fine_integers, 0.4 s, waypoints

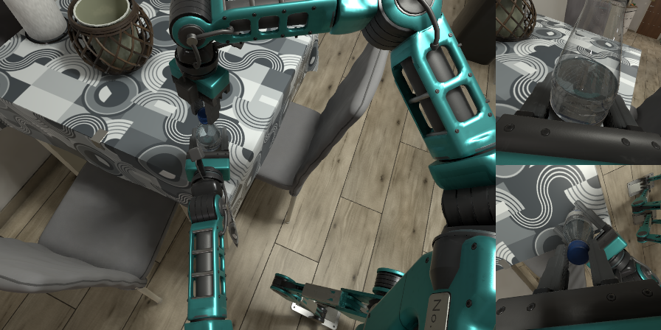R 533 -264 218, -1 1 -100, -98 20 1, 30. L 544 -285 96, 44 -88 -18, -89 -45 1, 61. Camera 318 51 716, 15 -43 -89, -91 -41 4
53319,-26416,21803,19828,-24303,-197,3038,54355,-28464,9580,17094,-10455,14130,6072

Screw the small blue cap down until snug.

53532,-26515,21694,19695,-24554,14,6039,54534,-28597,9490,17078,-10385,14329,8979
